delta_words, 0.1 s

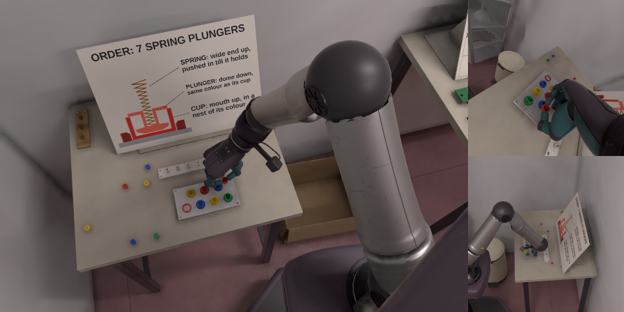R -44 863 383, 0 100 0, -89 0 -45, 6, tips 17 31 106, 18 59 108, 7 44 71, -10 41 63, -21 39 57. Base. Camera 898, -2 88 47, 100 2 0

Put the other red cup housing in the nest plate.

R left 60 down 1 near 38 ccw 4 close 1t500501500i500499499m500500500r500500500l499500501 B500500500
